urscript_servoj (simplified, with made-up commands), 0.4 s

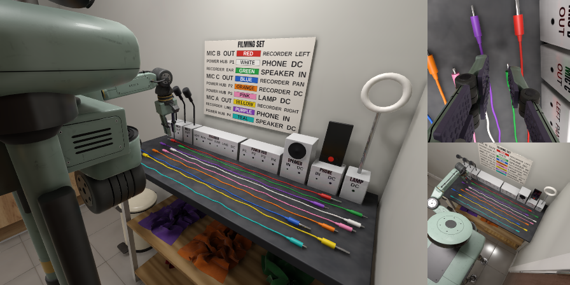R joints -90 107 78 97 -103 -90 -92, 660 326 938, 18 6 -98, 98 -14 17, 21. Torso joints 584. Base. Camera 59 -414 1252, 73 58 -37, 63 -78 3
servoj([-1.5633, 1.8599, 1.3667, 1.6894, -1.7979, -1.5664, -1.6098])
rq_move(210)
set_torso([0.584])
set_base([0.000, 0.000, 0.0000])

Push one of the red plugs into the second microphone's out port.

servoj([-1.4968, 1.8318, 1.4302, 1.5702, -1.7573, -1.5320, -1.6415])
set_base([0.000, 0.000, -0.0001])
